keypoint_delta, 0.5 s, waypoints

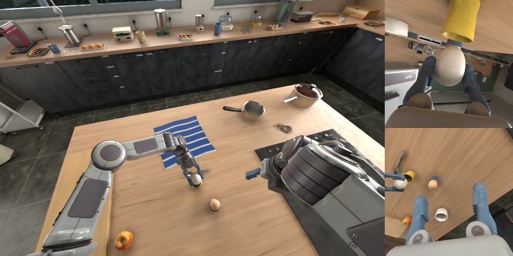R 215 404 102, 0 100 0, 93 0 -36, 72. L 17 589 155, 47 44 -77, 85 0 52, 39. Base. Camera 683, 0 80 59, 100 0 0

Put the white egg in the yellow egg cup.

R500500500 L501544497499483492507483497 B500500500
